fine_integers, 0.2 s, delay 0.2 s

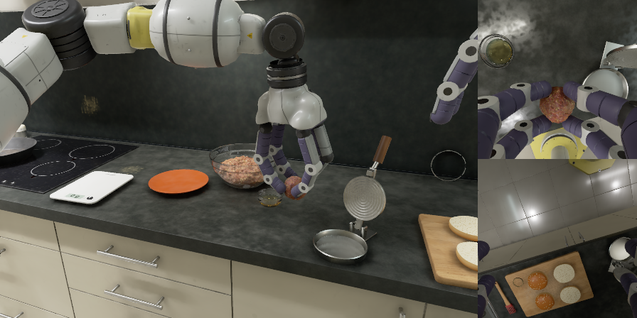R 749 -215 379, 0 0 -100, -20 98 0, 202, tips 29 -117 235, 29 116 235, -29 116 235, -29 -116 235. L 780 221 139, 13 -2 -99, 19 -98 4, 16, tips 30 21 234, 29 -21 234, -29 -21 233, -29 21 234. Camera 167 -294 487, 61 72 -34, 76 -65 -2
74888,-21520,37856,3196,-31232,46,20170,2948,-11659,23465,2948,11636,23472,-2948,11637,23472,-2948,-11635,23472,78023,22056,13927,30906,2933,1943,1631,2951,2057,23422,2948,-2134,23385,-2948,-2112,23345,-2948,2085,23363

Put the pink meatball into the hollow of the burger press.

74861,-21544,37868,3197,-31256,-5,20170,2948,-11659,23465,2948,11634,23473,-2948,11634,23473,-2948,-11634,23473,79099,13448,12780,31362,253,1751,1313,2950,1915,23381,2948,-2003,23389,-2948,-1990,23339,-2948,1966,23359
